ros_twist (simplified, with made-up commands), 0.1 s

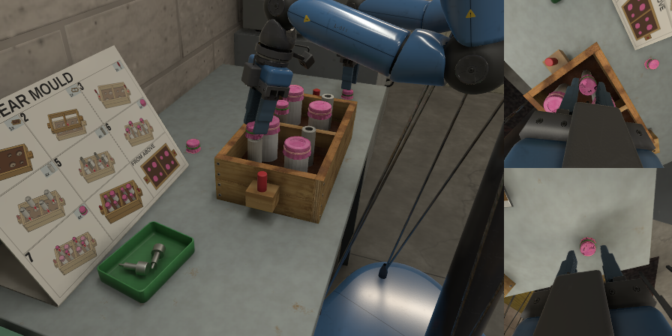R 426 -253 50, 0 0 -100, 26 -97 0, 47. L 300 304 165, 9 22 -97, 92 -38 0, 35. Base. Camera -207 852 555, 57 -60 -55, -73 -69 0

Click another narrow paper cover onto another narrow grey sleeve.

right_twist: {linear: {x: 0.000, y: 0.000, z: 0.000}, angular: {x: 0.00, y: 0.00, z: 0.00}}
right_gripper: {position: 0.047}
left_twist: {linear: {x: -0.005, y: 0.002, z: -0.063}, angular: {x: 0.00, y: 0.00, z: 0.00}}
left_gripper: {position: 0.034}
cmd_vel: {linear: {x: 0.000, y: 0.000}, angular: {z: 0.00}}
